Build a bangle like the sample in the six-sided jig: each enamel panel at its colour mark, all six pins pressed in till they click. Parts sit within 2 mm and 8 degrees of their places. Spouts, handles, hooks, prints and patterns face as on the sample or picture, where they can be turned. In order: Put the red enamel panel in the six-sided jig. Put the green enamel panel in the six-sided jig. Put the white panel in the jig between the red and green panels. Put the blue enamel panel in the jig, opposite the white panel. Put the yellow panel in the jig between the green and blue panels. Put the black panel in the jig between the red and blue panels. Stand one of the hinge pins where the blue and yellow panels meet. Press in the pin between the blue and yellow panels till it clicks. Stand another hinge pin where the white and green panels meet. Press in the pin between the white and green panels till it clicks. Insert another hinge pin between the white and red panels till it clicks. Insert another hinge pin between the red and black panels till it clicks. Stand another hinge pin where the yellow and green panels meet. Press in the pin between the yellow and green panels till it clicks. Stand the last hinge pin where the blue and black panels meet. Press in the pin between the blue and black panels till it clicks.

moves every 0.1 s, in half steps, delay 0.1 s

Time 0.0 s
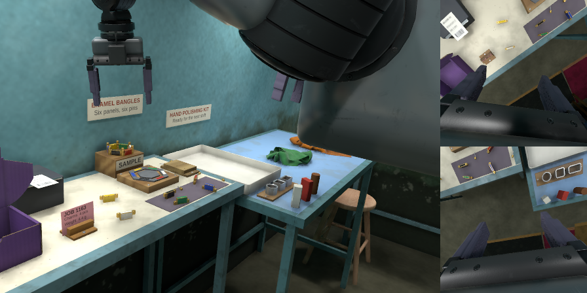C516 R546539499484599499564511576094e630464497 L450540444508599512598490517094e444460363

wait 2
R497502499
R494508501500498504500
R489512502500496507500e508514502
R486516499499494510500e507514500
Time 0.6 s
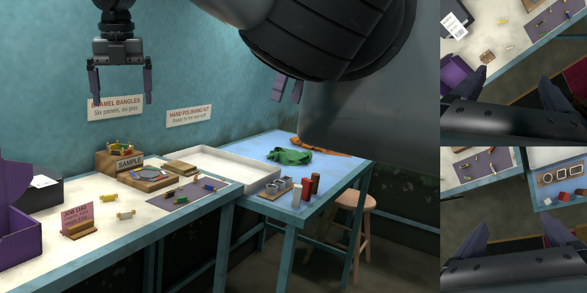C516 R545540499482598499563513577094e630465497 L450540444508599512598490517094e444460363

R482520501500492512500e507518500
R477524497499492514500
R472526496499492514500
R465528495501490518500
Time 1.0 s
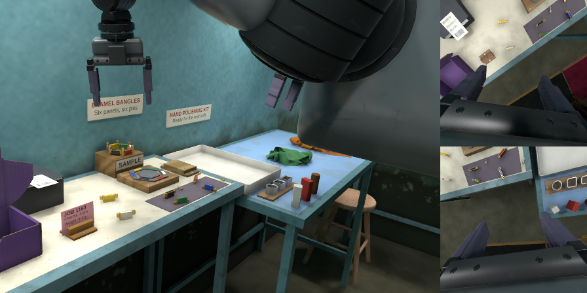C516 R540545499473596497557519580094e632469497 L450541444508599512598490517094e445460363

R461530493500488521500e506536506
R457532490501488522500e507544508
R451534487501488522500e502542511
R447532480502488524500e499542510
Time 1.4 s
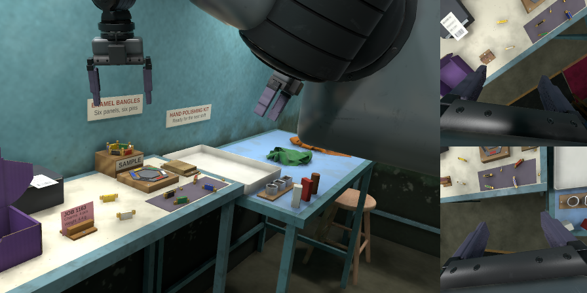C516 R531552497459591494546526585094e633478499 L450540444508599512598490517094e445460363

R445530477504488526500e496546509
R441528474504488526500e488544512
R439528471505490525500e481544516
R439526466505490525500e479542515
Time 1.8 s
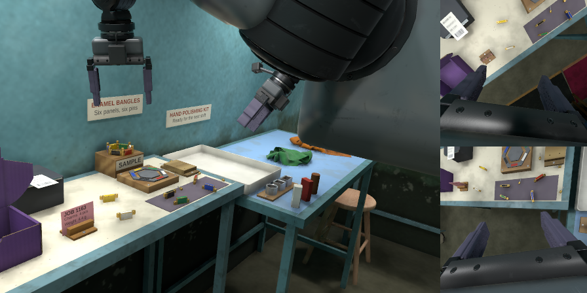C516 R519559492443582492532531589094e632488502 L450540444508599512598490517094e445460363

R441522463506490522500e476542514
R446522462508492521500e474542515
R446520462509492520500e468534516
R451518459510492517500e463526517
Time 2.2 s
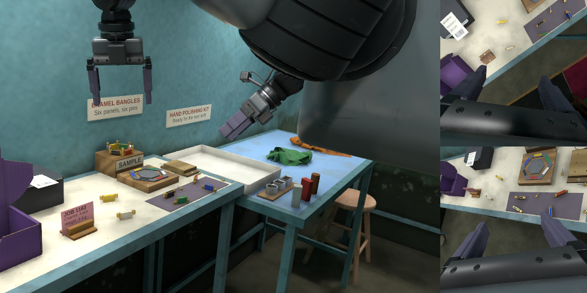C516 R506564483431572491521531593094e626498505 L450540444508599512598490517094e445460363

R453518460511494515500e459524517
R463522461512496512500e460522514
R470522464512496509500e461520513
R476520468513496506500e461514513
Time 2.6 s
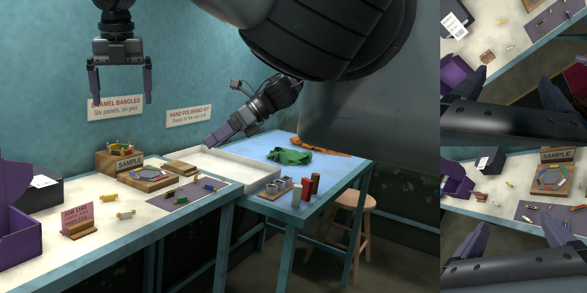C516 R496568475424565494513524596094e617503509 L450540444508599512598490517094e445460363

R481518472512496505500e460506512
R486518476514496504500e460500512
R492518482513498502500e466502509
R495518487512498500500e472502507
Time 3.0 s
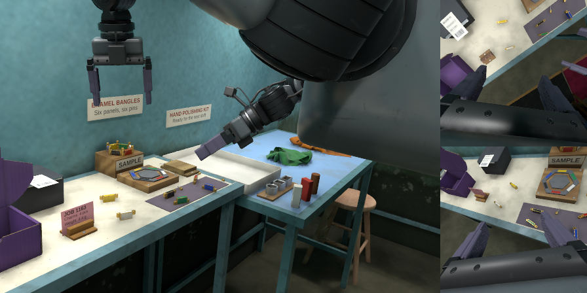C516 R492572469422563499510514598094e609505512 L450541444508599512598490517094e445460363

R498516489513498499500e472498507
R500514493513498499500e474494506
R501512495511498498500e475492505
R502512496508500498500e480494505
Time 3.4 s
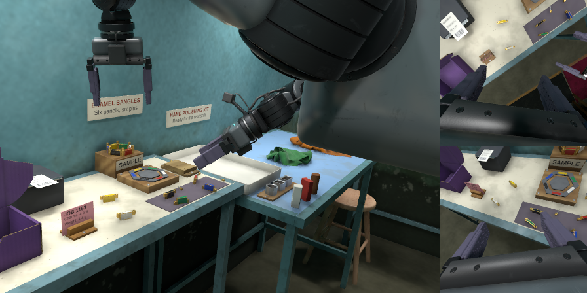C516 R492576467423564504509505600094e602505513 L450540444508599512598490517094e445460363

R502508499506500499500e488498503
R502506499504500500500e492498502
R503504501502500499500
hold
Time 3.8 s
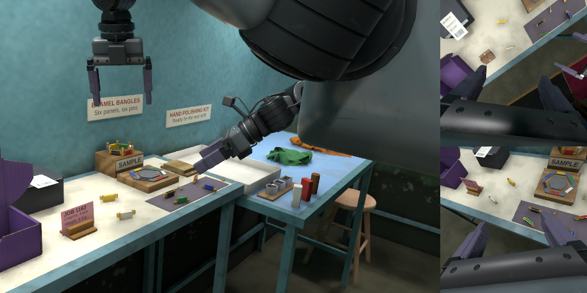C516 R492578467423564506509500600094e599504514 L450541444508599512598490517094e444460363

hold
hold
B501498500
B506492500
B513483500
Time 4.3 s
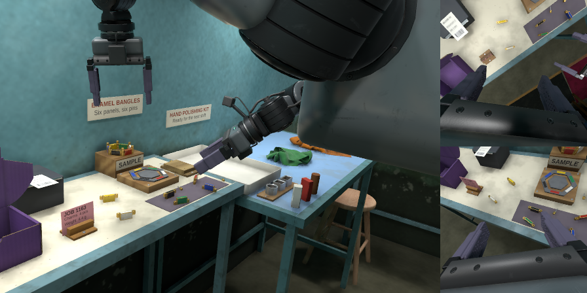C516 R492578467424564506508500600094e599504514 L450541445508599512598490517094e445460363

B520472500
B527463500
B532457500
B535452501
